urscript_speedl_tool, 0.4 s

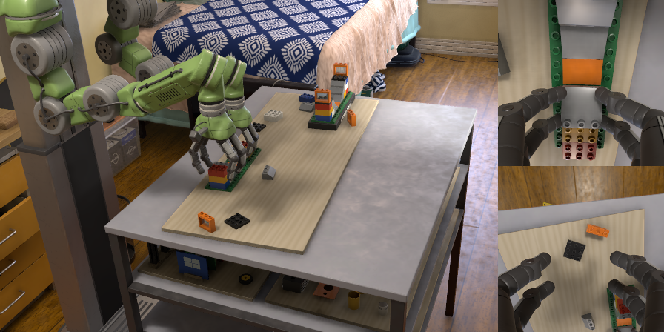R -125 743 1353, 0 100 0, -87 0 49, 66, tips 19 -41 147, 18 41 147, -18 40 146, -18 -41 146. L -95 875 1688, 0 100 0, -94 0 33, 31, tips 19 23 145, 18 -24 145, -18 -28 146, -18 29 146. Base. Camera 923, -3 48 88, 100 7 0

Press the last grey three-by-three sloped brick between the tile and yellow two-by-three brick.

speedl(in_tool([0.000, 0.000, 0.000, 0.00, 0.00, 0.00]), a=5) # right
rq_move(122) # right
set_thumb([0.000, 0.000, 0.000]) # right
set_index([0.000, 0.000, 0.000]) # right
set_middle([0.000, 0.000, 0.000]) # right
set_ring([0.000, 0.000, 0.000]) # right
speedl(in_tool([-0.003, -0.001, 0.016, 0.00, 0.00, 0.00]), a=5) # left
rq_move(223) # left
set_thumb([0.000, 0.000, 0.000]) # left
set_index([0.000, 0.000, 0.000]) # left
set_middle([0.000, 0.000, 0.000]) # left
set_ring([0.000, 0.000, 0.000]) # left
set_base([0.000, 0.000, 0.000])
